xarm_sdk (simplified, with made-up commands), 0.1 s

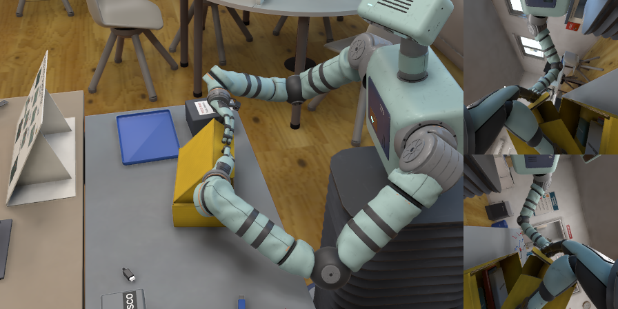R 494 -105 142, 29 64 -71, -35 76 54, 81, tips 11 -15 101, 19 92 102, 3 94 103. L 503 25 142, 22 -66 -72, 44 73 -53, 81, tips 13 15 100, 18 -94 102, 3 -95 103. Base. Camera 536 1090 1025, -5 -79 -61, -100 6 0
right.set_servo_cartesian([494.3, -105.5, 141.8, 142.8, 26.4, -174.1])
right.set_gripper_position(850)
right.move_thumb(11.3, -15.2, 100.7)
right.move_index(18.5, 92.4, 102.4)
right.move_middle(3.2, 94.5, 102.7)
left.set_servo_cartesian([502.7, 25.4, 141.6, -143.6, 26.4, 167.1])
left.set_gripper_position(850)
left.move_thumb(12.9, 14.7, 100.5)
left.move_index(17.9, -94.3, 102.1)
left.move_middle(3.3, -95.5, 103.1)
base.move(0.0, 0.0, 0.0)

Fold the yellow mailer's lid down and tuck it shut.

right.set_servo_cartesian([486.3, -106.8, 129.7, 147.5, 27.0, -169.5])
right.move_thumb(11.6, -14.1, 101.2)
right.move_index(18.4, 92.4, 102.4)
right.move_middle(3.3, 93.6, 103.0)
left.set_servo_cartesian([494.8, 28.2, 129.6, -148.3, 27.0, 162.0])
left.move_thumb(13.4, 14.2, 100.8)
left.move_index(17.9, -94.3, 101.1)
left.move_middle(3.6, -93.0, 103.9)
base.move(0.0, -0.1, 0.0)
